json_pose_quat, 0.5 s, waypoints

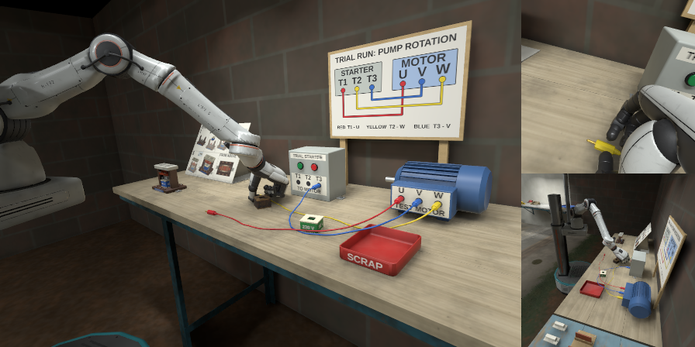R 578 -508 777, 18 33 -93, 88 -48 0, 9, tips 25 45 154, 25 88 156, 9 62 106, -14 57 94, -31 56 84. Base. Camera -343 -949 1111, 88 42 -22, 41 -91 -8
{"arm": {"position": [0.578, -0.508, 0.777], "rotation": [0.097, -0.844, -0.501, -0.165], "gripper": 0.009, "thumb": [0.025, 0.045, 0.154], "index": [0.025, 0.088, 0.156], "middle": [0.009, 0.062, 0.106], "ring": [-0.014, 0.057, 0.094], "little": [-0.031, 0.056, 0.084]}, "base": [0.000, 0.000, 0.000]}

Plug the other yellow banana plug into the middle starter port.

{"arm": {"position": [0.578, -0.508, 0.773], "rotation": [0.100, -0.842, -0.505, -0.161], "gripper": 0.000, "thumb": [0.024, 0.051, 0.154], "index": [0.026, 0.079, 0.156], "little": [-0.030, 0.056, 0.084]}}
